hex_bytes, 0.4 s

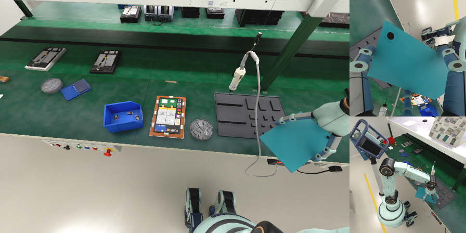R 430 433 201, 0 100 1, -88 0 -47, 142, tips 0 -81 146, 68 38 147, -73 41 146. Base. Head 5 58. Camera 636, 0 85 53, 100 0 0

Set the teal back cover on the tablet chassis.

6B7C196428007FF51614C800800800800800800800800800800800800800800
